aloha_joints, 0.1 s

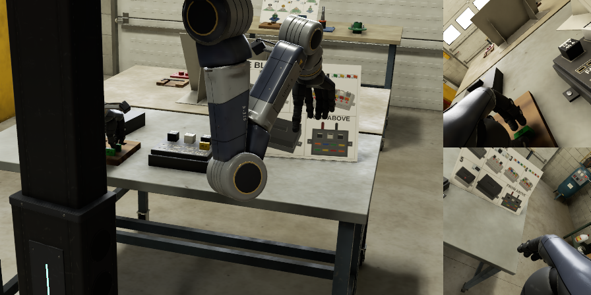R joints 95 14 -60 137 32 -106 -13, 334 -308 263, 0 0 -100, 100 0 0, 96, tips 15 -12 123, 21 106 124, 4 106 125, -13 107 122, -28 104 102. L joints 12 1 9 88 12 -42 -17, 499 320 47, 19 3 -98, -97 -16 -19, 14, tips 15 -32 124, 24 -61 126, 6 -61 125, -10 -40 66, -21 -39 60. Torso joints 747. Base. Camera -966 -728 680, 85 41 -34, 44 -90 3
[0.210, 0.015, 0.149, 1.531, 0.211, -0.729, -0.289, 0.15, 0.015, -0.032, 0.124, 0.024, -0.061, 0.126, 0.006, -0.061, 0.125, -0.010, -0.040, 0.066, -0.021, -0.039, 0.060, 1.662, 0.241, -1.050, 2.382, 0.560, -1.854, -0.223, 1.00, 0.015, -0.012, 0.123, 0.021, 0.106, 0.124, 0.004, 0.106, 0.125, -0.013, 0.107, 0.122, -0.028, 0.104, 0.102, 0.747, 0.000, 0.000, 0.000]

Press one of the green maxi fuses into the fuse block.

[0.210, 0.013, 0.148, 1.510, 0.215, -0.706, -0.294, 0.05, 0.015, -0.037, 0.124, 0.024, -0.055, 0.126, 0.006, -0.056, 0.125, -0.010, -0.040, 0.066, -0.022, -0.039, 0.059, 1.663, 0.240, -1.050, 2.383, 0.560, -1.854, -0.224, 1.00, 0.015, -0.012, 0.123, 0.021, 0.106, 0.124, 0.004, 0.106, 0.125, -0.013, 0.107, 0.122, -0.028, 0.104, 0.102, 0.747, 0.000, 0.000, 0.000]
